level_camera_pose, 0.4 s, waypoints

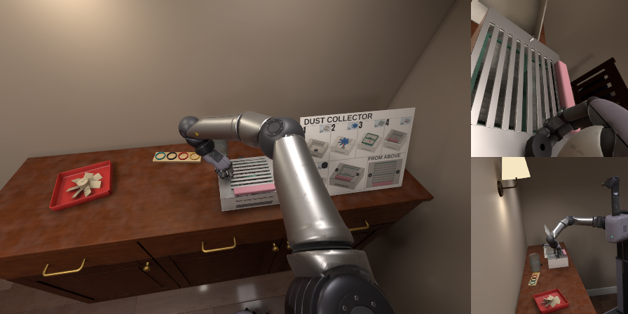R -42 527 425, 0 100 0, 87 0 -49, 18, tips 13 23 104, 19 55 105, 5 53 105, -9 36 47. Base. Head -33 46. Camera 1485, 0 72 70, 100 0 0
R489632356500600500587500451018t500500500i500500500m500500500r500500500 B500500500 E500500

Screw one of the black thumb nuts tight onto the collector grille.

R489632357500600501499500400004t502516495i499490497m500494498
